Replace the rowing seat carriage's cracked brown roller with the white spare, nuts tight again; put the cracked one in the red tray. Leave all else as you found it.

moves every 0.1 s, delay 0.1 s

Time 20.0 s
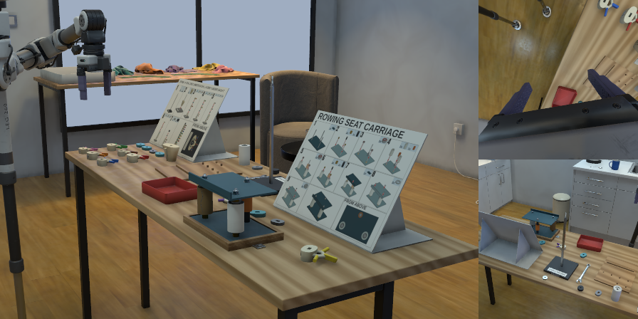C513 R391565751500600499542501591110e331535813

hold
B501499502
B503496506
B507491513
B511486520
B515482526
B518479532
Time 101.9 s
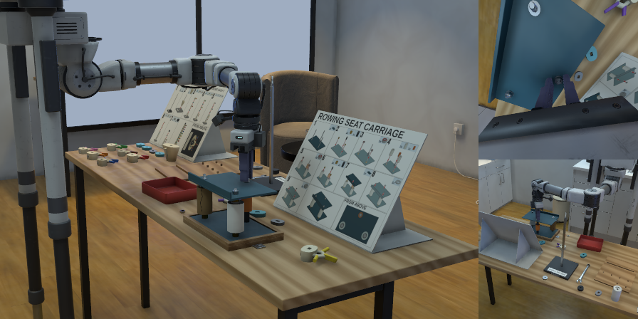C513 R508602642500600500543500590020e476542726

R500500500500525500500
hold
hold
hold
hold
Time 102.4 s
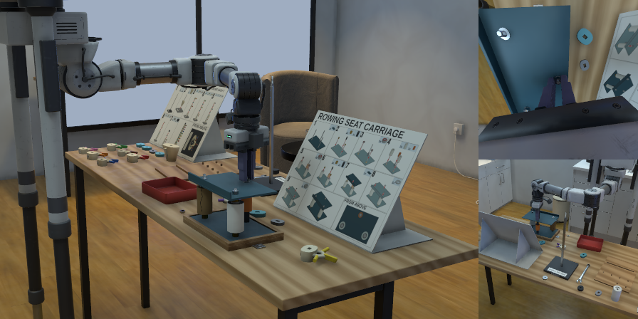C513 R508602642500600500575500566013e476542726

hold
R500500500500500500496
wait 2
R500500499500475500500
R500500499500450500500
R500500500500439500500
R500500500500439500500
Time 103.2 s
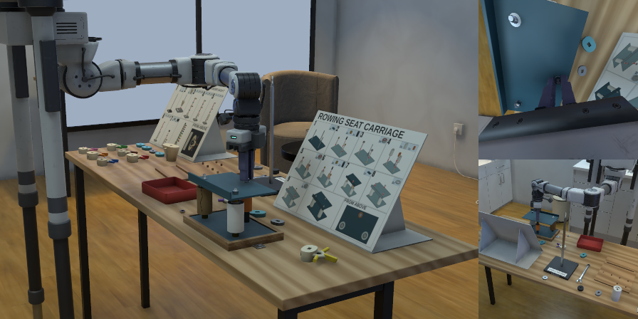C513 R508602642500600500548500588012e476542726

R500500500500438500500e500501500
R500500500500438499500
R500500500500438499500
R500500500500438500500
R500500500500438500500
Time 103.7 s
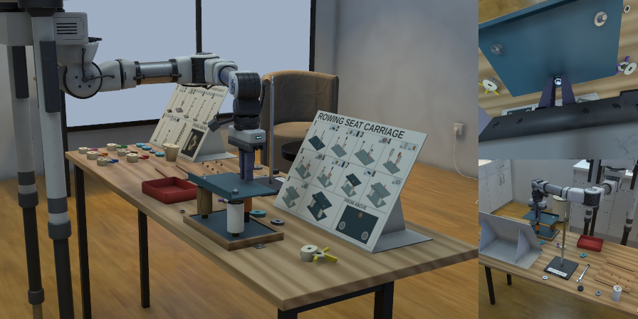C513 R508602642501600500442500581012e476541726

R500500500500438500500e500500500
R500500500500438499500
R500500500500438499500
R500500500500438500500
R500500500500438500500
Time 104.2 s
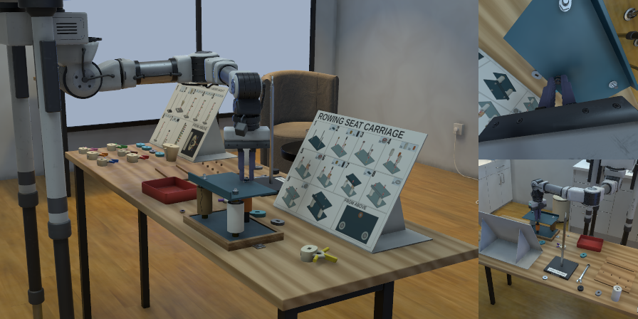C513 R508602642500600500402500483012e476540726

R500500500500438499500e500500500
R499500500500438499500
R499500500500438500500
R499500500500438500500
R499500500500439500500
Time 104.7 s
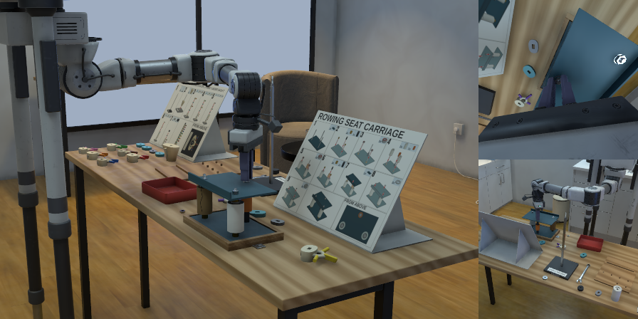C513 R508602642501600500473500404012e476539726

R499500500500439500500
R499500500500438500500
R499500500500439500500
R499500500500444500500e500500500
R499500500500452500510
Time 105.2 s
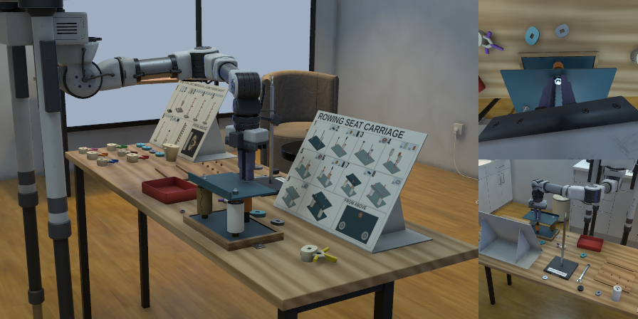C513 R508602642501600500575499434012e476537726

R499500500500471501508
R499500500500489501500
hold
hold
hold
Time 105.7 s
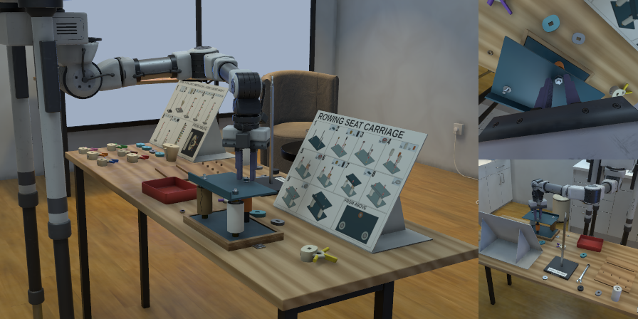C513 R507602642500600500597500474022e476537726

hold
hold
R501500500500525500500
R501500500500550500500
R500500499500561500500
R500500500500561500500
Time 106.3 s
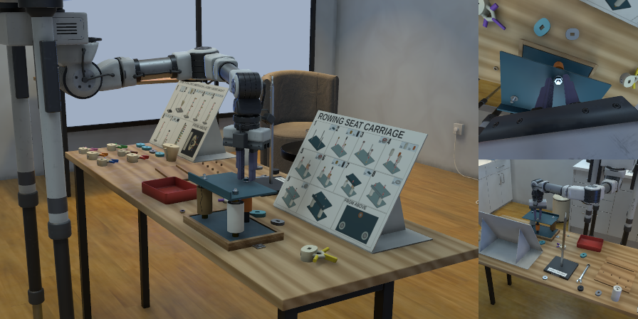C513 R508602642500600500582500442020e476537726

R500500500500562500500
R500500500500562500500
R500500500500562500500
R500500500500562500500e500505501
R500500500500562501500
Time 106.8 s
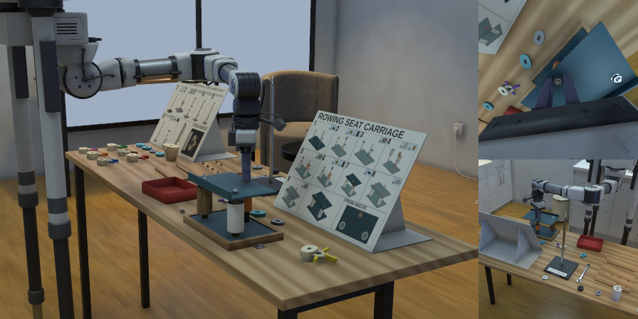C513 R508602642500600500484500401020e476538726

R500500500500562501500
R500500500500562501500
R500500500500562500500
R500500500500562500500
R500500500500562501500e500506501
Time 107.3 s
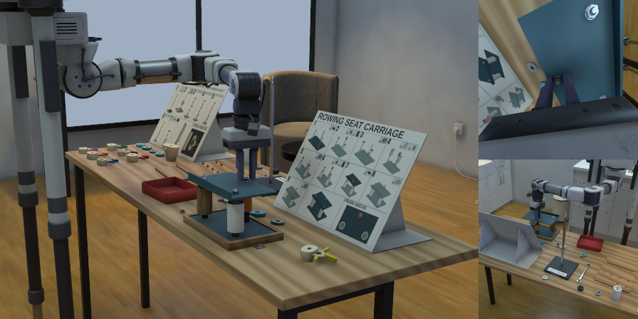C513 R508602642501600500401501483020e476540726

R500500500500562501500
R500500500500561500500
R500500500500561500500
R500500500500562501500
R500500500500562501500
